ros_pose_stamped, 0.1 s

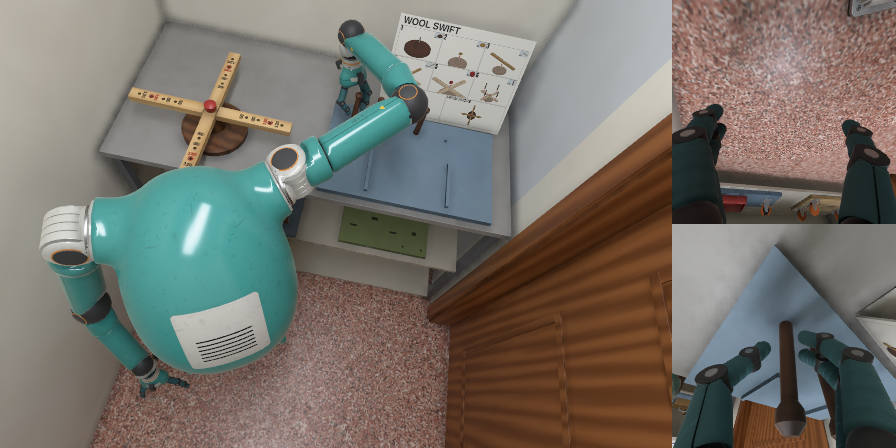R 379 -530 873, -29 -8 -95, 27 -96 0, 30, tips 0 -24 146, 12 23 147, -12 24 147. L -166 299 233, -27 -2 -96, -18 -98 7, 126, tips 0 75 145, 12 -74 147, -12 -74 147. Base. Camera -404 -72 1873, 37 -24 -90, -33 -94 11
right_pose: {position: {x: 0.3792, y: -0.5302, z: 0.8726}, orientation: {x: 0.979, y: 0.136, z: -0.151, w: 0.021}}
right_gripper: {position: 0.0301}
right_thumb: {thumb_x: 0.0000, thumb_y: -0.0236, thumb_z: 0.1460}
right_index: {index_x: 0.0115, index_y: 0.0232, index_z: 0.1467}
right_middle: {middle_x: -0.0115, middle_y: 0.0239, middle_z: 0.1468}
left_pose: {position: {x: -0.1659, y: 0.2991, z: 0.2333}, orientation: {x: 0.987, y: -0.093, z: -0.133, w: 0.021}}
left_gripper: {position: 0.1261}
left_thumb: {thumb_x: 0.0000, thumb_y: 0.0751, thumb_z: 0.1455}
left_index: {index_x: 0.0115, index_y: -0.0740, index_z: 0.1466}
left_middle: {middle_x: -0.0115, middle_y: -0.0740, middle_z: 0.1466}
base: {forward: 0.0000, left: 0.0000, turn_left: 0.000}

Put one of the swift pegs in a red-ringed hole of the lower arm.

right_pose: {position: {x: 0.3761, y: -0.5312, z: 0.8718}, orientation: {x: 0.979, y: 0.136, z: -0.151, w: 0.021}}
right_gripper: {position: 0.0120}
right_thumb: {thumb_x: 0.0000, thumb_y: -0.0147, thumb_z: 0.1450}
right_index: {index_x: 0.0115, index_y: 0.0150, index_z: 0.1466}
right_middle: {middle_x: -0.0115, middle_y: 0.0156, middle_z: 0.1468}
left_pose: {position: {x: -0.1660, y: 0.2992, z: 0.2333}, orientation: {x: 0.987, y: -0.093, z: -0.133, w: 0.021}}
base: {forward: 0.0000, left: -0.0001, turn_left: 0.000}
